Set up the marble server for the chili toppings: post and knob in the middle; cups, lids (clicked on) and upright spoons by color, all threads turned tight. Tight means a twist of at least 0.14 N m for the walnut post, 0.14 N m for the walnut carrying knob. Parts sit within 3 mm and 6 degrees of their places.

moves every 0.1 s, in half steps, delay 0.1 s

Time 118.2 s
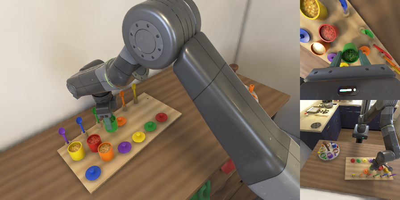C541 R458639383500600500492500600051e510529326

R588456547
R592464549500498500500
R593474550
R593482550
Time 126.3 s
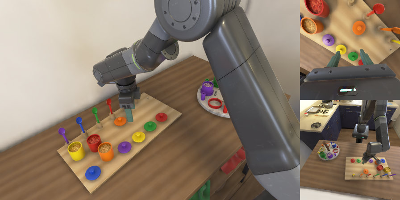C541 R476634384500600500505500600062e522519325

R437500415500504500500
R440500415
R445508419498502501500
R453520428498504501500
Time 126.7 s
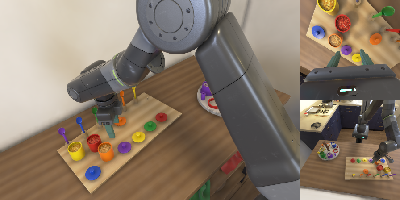C541 R462634365501600500507499600062e515519315

R470526453
R487526477
R497516492
hold
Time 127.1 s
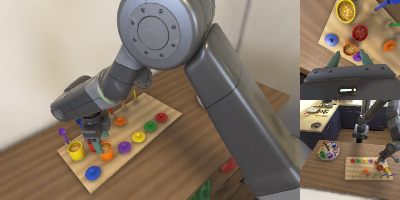C541 R454639355501600500509500600062e510521311

hold
hold
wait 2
R506498501
hold
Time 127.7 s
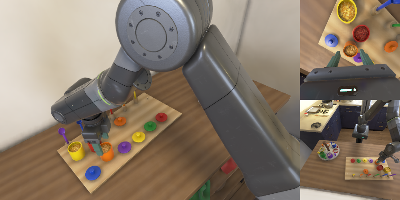C541 R454640354500600500509500600062e510521311

R506498501
hold
hold
hold
R502518499500500500497
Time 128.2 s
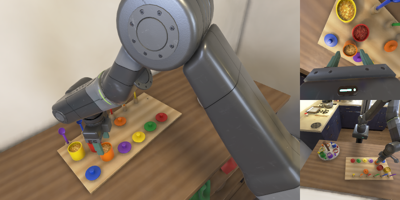C541 R454640354500600500509500600062e510521311

R502538499
R502542499
R503534501
R503518501
